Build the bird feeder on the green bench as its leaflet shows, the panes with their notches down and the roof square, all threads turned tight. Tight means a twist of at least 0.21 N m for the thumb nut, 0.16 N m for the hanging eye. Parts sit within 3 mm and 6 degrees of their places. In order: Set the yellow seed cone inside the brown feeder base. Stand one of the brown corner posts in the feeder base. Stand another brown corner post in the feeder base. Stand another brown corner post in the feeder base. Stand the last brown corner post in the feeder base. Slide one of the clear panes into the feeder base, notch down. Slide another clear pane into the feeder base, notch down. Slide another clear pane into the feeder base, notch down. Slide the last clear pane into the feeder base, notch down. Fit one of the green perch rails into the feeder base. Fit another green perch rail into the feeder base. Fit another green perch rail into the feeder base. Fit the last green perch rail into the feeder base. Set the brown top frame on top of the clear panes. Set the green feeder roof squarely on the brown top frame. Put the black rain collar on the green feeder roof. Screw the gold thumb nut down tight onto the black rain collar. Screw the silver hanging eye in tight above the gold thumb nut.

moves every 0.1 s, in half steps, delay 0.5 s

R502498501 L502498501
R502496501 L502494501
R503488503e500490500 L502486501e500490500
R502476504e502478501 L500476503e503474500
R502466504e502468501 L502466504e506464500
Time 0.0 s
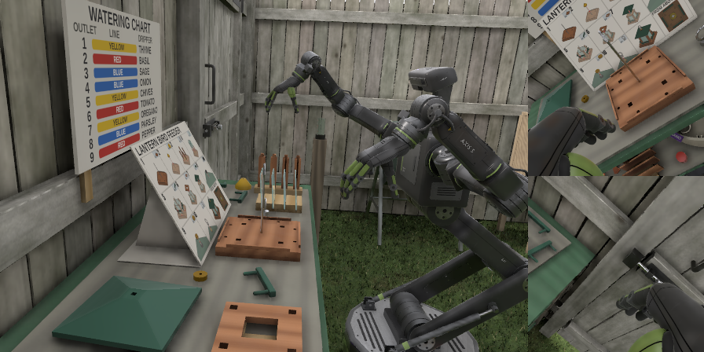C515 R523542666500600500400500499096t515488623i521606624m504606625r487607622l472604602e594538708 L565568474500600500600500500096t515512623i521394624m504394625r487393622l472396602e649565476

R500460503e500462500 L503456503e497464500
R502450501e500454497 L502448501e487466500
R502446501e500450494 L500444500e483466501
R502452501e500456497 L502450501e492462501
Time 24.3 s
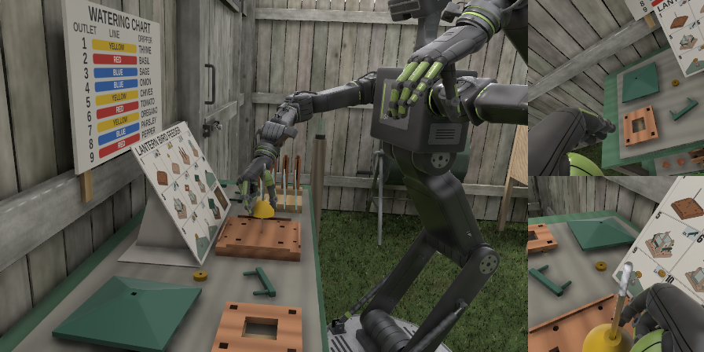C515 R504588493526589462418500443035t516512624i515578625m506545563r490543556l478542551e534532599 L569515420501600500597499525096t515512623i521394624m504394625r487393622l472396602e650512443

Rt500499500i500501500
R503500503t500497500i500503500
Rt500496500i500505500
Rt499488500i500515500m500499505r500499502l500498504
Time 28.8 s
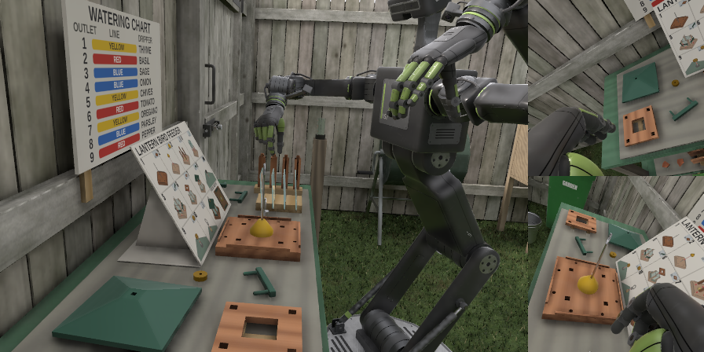C515 R515560555514598486456494410019t515523624i516571625m506543574r490540566l479539560e535519661 L569515420500600500597499525096t515512623i521394624m504394625r487393622l472396602e650512443

R525516601507476511500
R520532576506480508500
R511542549506486505500
R505528522
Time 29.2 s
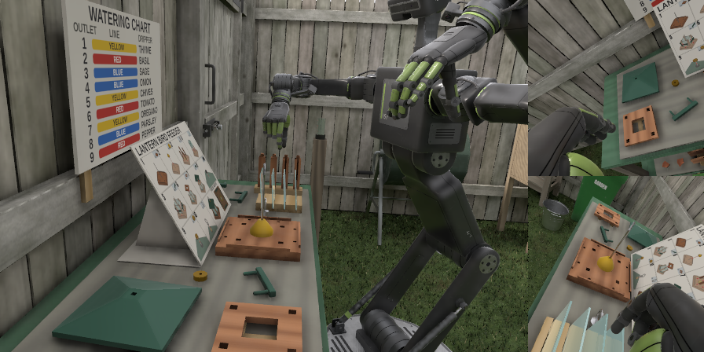C515 R521560578507600494474496404019t515523624i516571625m506543574r490540566l479539560e547518679 L569515420501600500597499525096t515512623i521394624m504394625r487393622l472396602e650512443

R502510507
hold
hold
hold
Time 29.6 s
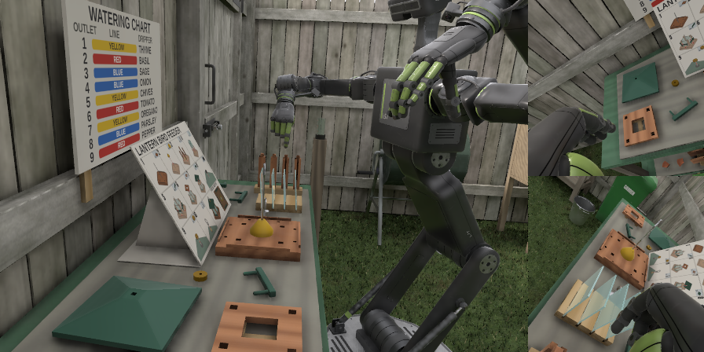C515 R525564596501600499489499401019t515523624i516571625m506543574r490540566l479539560e557519689 L569515421500600500597500525096t515512623i521394624m504394625r487393622l472396602e650512443

R500498503
R500508503e497492497
R500524503500500497500e498500499
R497534503
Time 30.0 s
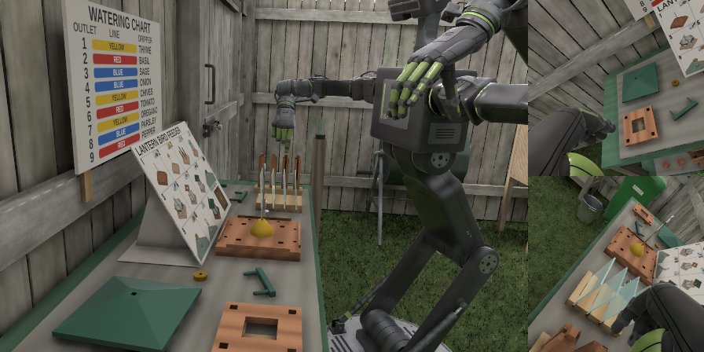C515 R526568598500600500491500400019t515523624i516571625m506543574r490540566l479539560e559520690 L569515420501600500597499525096t515512623i521394624m504394625r487393622l472396602e650512443

R500536503
R500532503500498500500
R502528501
R502520501
R502508501
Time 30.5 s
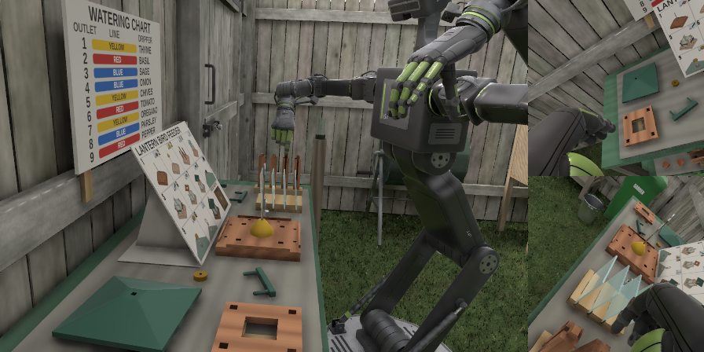C515 R525572598501600500492500400019t515523624i516571625m506543574r490540566l479539560e558520690 L569515420501600500597499525096t515512623i521394624m504394625r487393622l472396602e650512443

hold
hold
Rt500504500i499495500
hold
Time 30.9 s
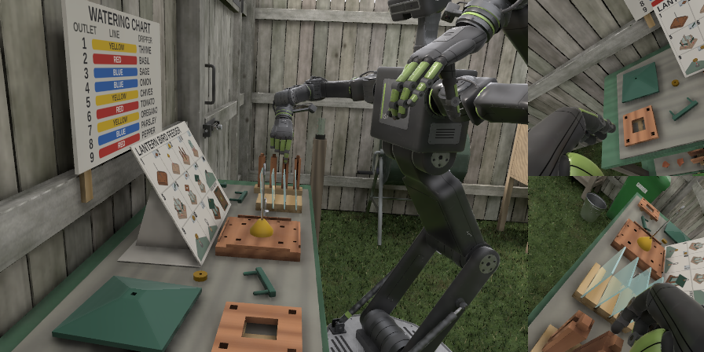C515 R525578599502600500492501400019t515523624i516571625m506543574r490540566l479539560e558522689 L569515420501600500597499525096t515512623i521394624m504394625r487393622l472396602e650512443

Rt501504500i500495500
Rt500503500i500494500
Rt500503500
Rt500503500i501494500
Rt500501501i500498500
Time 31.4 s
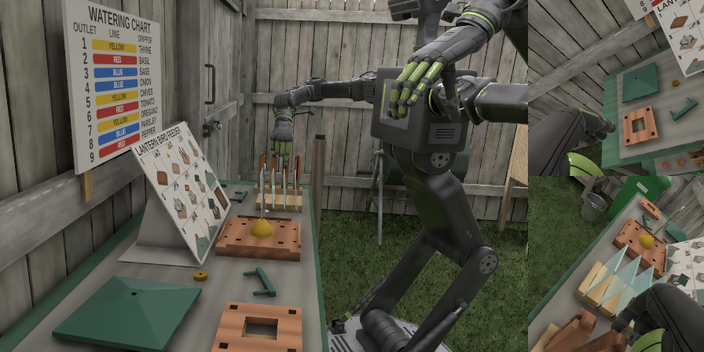C515 R525579598502600500492500400016t515525624i515569625m506543574r490540566l479539560e558522689 L569515420501600500597499525096t515512623i521394624m504394625r487393622l472396602e650512443

Rt501505499i501493498m500500499r500500499l500500499
Rt501513496i502487495m500500497r500500497l500500497
Rt502519494i503482493
Rm500500497r500500497l501501497
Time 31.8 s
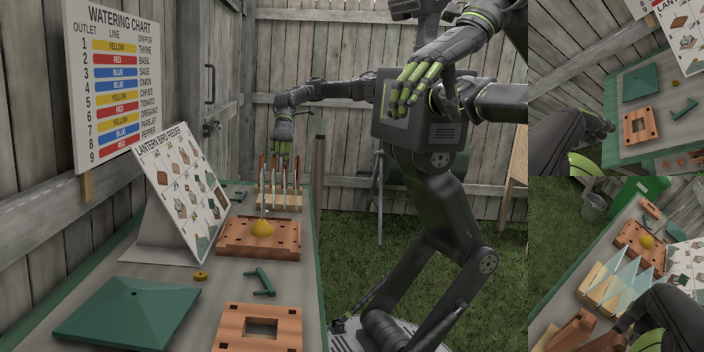C515 R525579598502600500492500400010t515528624i515564626m506543574r490540566l479539560e558522689 L569515420501600500597499525096t515512623i521394624m504394625r487393622l472396602e650512443

Rt502519494i503483494m500500497r500500497
Rm500500497l501501498
Rm500500497r500500497l500500498
hold
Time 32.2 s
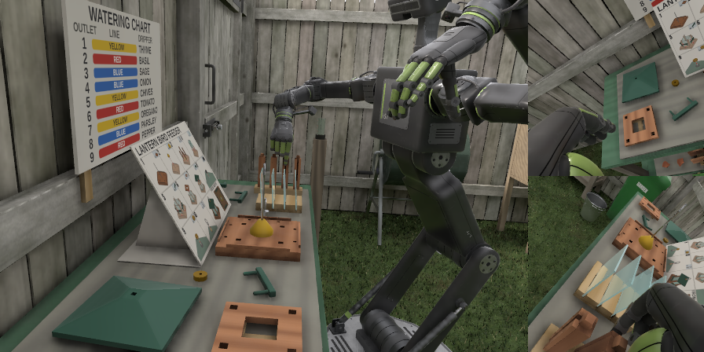C515 R525579598501600500492500400008t515529624i516561625m507544572r490540564l479539558e558522689 L569515420501600500597499525096t515512623i521394624m504394625r487393622l472396602e650512443

Rm500500497r500501497l500500498
hold
Rm500500497r500501498l500501498
hold
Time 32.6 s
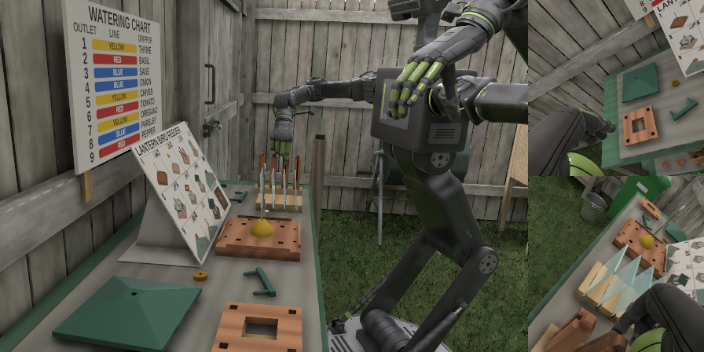C515 R525579598502600500492500400007t515530624i516561625m507544569r490540561l479540555e558522689 L569515420501600500597499525096t515512623i521394624m504394625r487393622l472396602e650512443

hold
R502496501m500501499r499501499l500501499
R500492503
R502482504
R503476503
